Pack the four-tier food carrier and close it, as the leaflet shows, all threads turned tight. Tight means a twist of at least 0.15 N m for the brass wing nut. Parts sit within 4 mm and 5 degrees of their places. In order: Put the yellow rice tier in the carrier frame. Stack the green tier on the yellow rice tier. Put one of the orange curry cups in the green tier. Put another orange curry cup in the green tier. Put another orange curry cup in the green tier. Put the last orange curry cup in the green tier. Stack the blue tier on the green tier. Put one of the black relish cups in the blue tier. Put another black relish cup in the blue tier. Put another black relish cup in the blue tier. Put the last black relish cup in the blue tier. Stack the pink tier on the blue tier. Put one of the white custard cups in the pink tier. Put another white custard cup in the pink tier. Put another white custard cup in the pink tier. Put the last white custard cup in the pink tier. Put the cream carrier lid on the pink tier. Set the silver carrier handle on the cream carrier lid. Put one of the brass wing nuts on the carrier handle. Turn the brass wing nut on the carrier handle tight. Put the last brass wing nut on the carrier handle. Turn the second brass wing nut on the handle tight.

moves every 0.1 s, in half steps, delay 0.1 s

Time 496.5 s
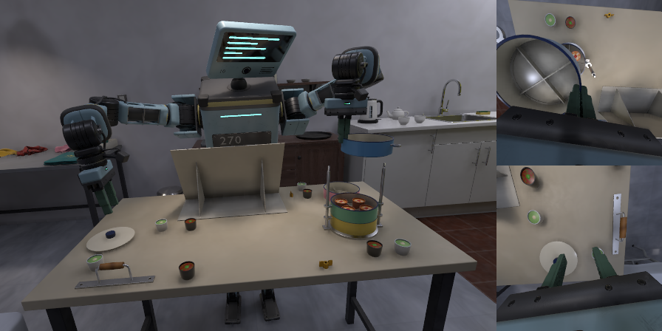C516 R399579419514599503520500402050e368515490 L572545446499600500400499495002e615495511

L523512526502418499500e525520522
L523514526502424499500
L523516523502436499500
L517512517502456499500
L511506512501472497500
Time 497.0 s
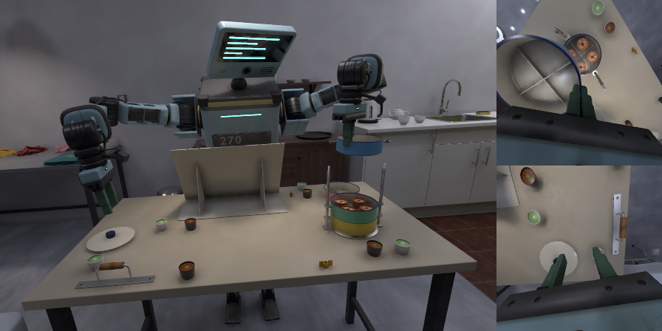C516 R399579419514599503520500402050e368514490 L579549452499600500426500433002e621500518

hold
L501500502
L500500500500500500500
hold
hold
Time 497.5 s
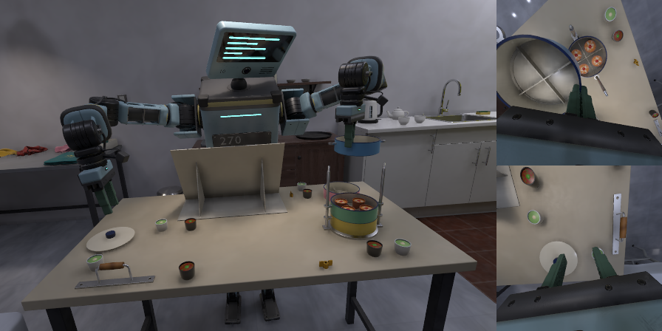C516 R399579419514599503520500402050e368514490 L579550453500600500432500427002e622500518

hold
hold
L495498489
L489500474502500499500
L480502450
L473504429502502499500e453484443
